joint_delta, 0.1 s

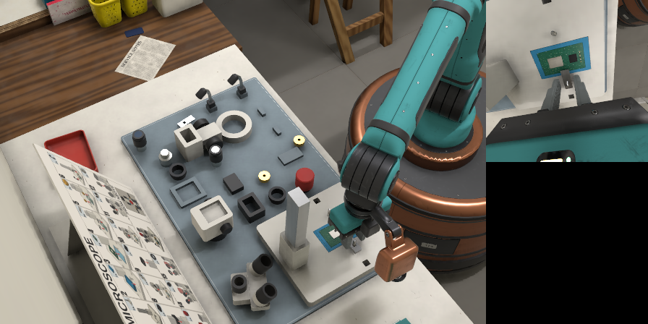R joints -27 9 103 0 68 -62, 656 302 54, 1 0 -100, -100 1 -1, 26. Camera 1164 743 1183, -30 -51 -80, -85 53 -2

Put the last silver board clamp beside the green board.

R506491479500531494500
